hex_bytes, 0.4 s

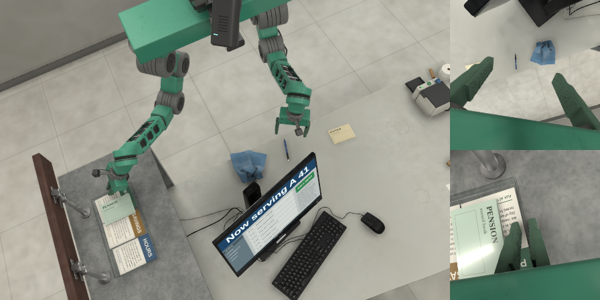R -625 1453 535, -53 81 -24, -41 0 91, 14. L 114 1443 761, -8 100 -6, -99 -7 14, 104. Base. Camera 1963, -10 90 43, 99 11 0

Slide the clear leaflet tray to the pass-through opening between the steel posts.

859801783800800800DD8800800800800800800000800800800
